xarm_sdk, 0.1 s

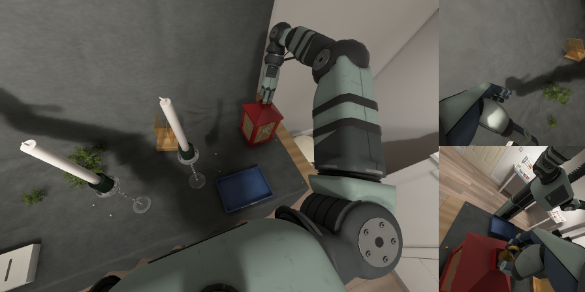R 509 -361 237, -1 0 -100, -81 59 1, 21, tips 14 24 104, 20 57 105, 5 58 105, -8 36 47. L 419 552 520, 0 0 -100, -98 19 0, 81, tips 13 10 103, 18 -89 104, 3 -90 105, -11 -90 102. Base. Head -20 59. Camera 118 -23 687, 48 -18 -86, -34 -94 0
right.set_servo_cartesian([509.5, -361.3, 237.0, 179.7, -0.5, -126.3])
right.set_gripper_position(216)
right.move_thumb(14.2, 24.0, 103.6)
right.move_index(19.7, 56.5, 104.8)
right.move_middle(4.7, 57.6, 104.8)
right.move_ring(-8.2, 36.4, 46.7)
left.set_servo_cartesian([418.5, 551.6, 520.1, 179.9, 0.0, -101.1])
left.set_gripper_position(850)
left.move_thumb(12.6, 10.3, 103.3)
left.move_index(17.7, -89.0, 104.3)
left.move_middle(3.4, -89.5, 105.3)
left.move_ring(-10.6, -90.1, 102.1)
base.move(0.0, 0.0, 0.0)
head.move(-19.9, 59.0)

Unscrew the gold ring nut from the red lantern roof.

right.set_servo_cartesian([509.9, -358.8, 238.3, 179.6, -0.5, -128.3])
right.set_gripper_position(209)
right.move_thumb(15.2, 24.0, 103.6)
right.move_index(19.8, 57.5, 104.9)
right.move_middle(4.7, 58.6, 104.8)
right.move_ring(-8.2, 36.5, 46.6)
left.set_servo_cartesian([418.8, 552.3, 519.6, 179.9, -0.1, -101.1])
base.move(-0.1, 0.0, 0.0)
